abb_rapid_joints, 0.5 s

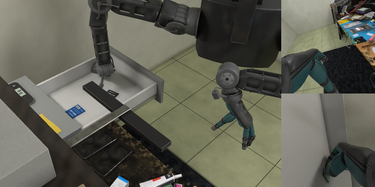R joints -27 111 -60 112 -116 56 -53, -40 -645 14, -65 16 -74, -24 -97 0, 10, tips 15 28 125, 15 64 125, 6 43 75, -10 40 66. L joints 91 20 -89 112 -106 113 -13, 443 27 249, 14 -24 -96, -28 -94 19, 96, tips 15 12 123, 21 -106 124, 4 -106 125, -13 -107 122. Torso joints 171. Base. Camera 1227 -61 1084, -72 -21 -66, -29 96 0
T_ROB_R: MoveAbsJ [-27.1,111.1,-60.5,111.8,-116.1,55.9,-53.3], vmax, fine, tool0;
T_ROB_R: g_MoveTo 9.9;
T_ROB_R: Set_thumb [15.1,28.5,124.8];
T_ROB_R: Set_index [15.2,63.5,124.9];
T_ROB_R: Set_middle [6.2,43.3,74.7];
T_ROB_R: Set_ring [-9.8,40.2,66.4];
T_ROB_L: MoveAbsJ [90.7,20.1,-89.4,112.2,-105.6,113.4,-12.9], vmax, fine, tool0;
T_ROB_L: g_MoveTo 96.0;
T_ROB_L: Set_thumb [15.0,12.0,123.1];
T_ROB_L: Set_index [21.1,-105.6,124.2];
T_ROB_L: Set_middle [4.0,-106.2,125.3];
T_ROB_L: Set_ring [-12.6,-106.9,121.5];
Set_torso [171.5];
Set_base [0.0,0.0,0.0];

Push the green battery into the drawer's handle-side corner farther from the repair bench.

T_ROB_R: MoveAbsJ [-27.5,110.8,-61.1,112.4,-117.2,55.7,-51.9], vmax, fine, tool0;
T_ROB_R: Set_thumb [15.9,28.1,124.9];
T_ROB_R: Set_index [15.2,64.5,125.9];
T_ROB_R: Set_middle [6.1,43.3,74.8];
T_ROB_R: Set_ring [-9.7,40.1,66.3];
T_ROB_L: MoveAbsJ [90.7,20.2,-89.4,112.5,-105.5,113.5,-12.7], vmax, fine, tool0;
Set_base [0.1,-0.1,0.0];
